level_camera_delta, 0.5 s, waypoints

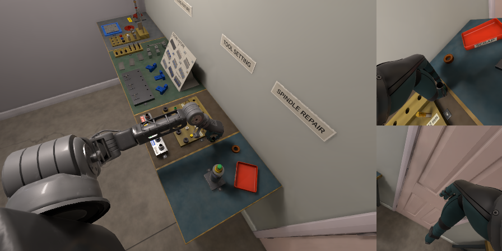R 345 300 -346, 0 100 0, 89 0 45, 96, tips 15 -12 123, 21 106 124, 4 106 125, -13 107 122. L 124 736 421, 0 100 0, -99 0 -14, 7, tips 16 -30 124, 16 -60 126, 7 -44 64, -10 -42 56. Base. Head 63 56. Camera 785, 0 83 56, 100 0 0

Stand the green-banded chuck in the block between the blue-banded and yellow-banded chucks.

R500500500 L500477501500500500493t501492498i501508498m500500500r500500500 B500500500
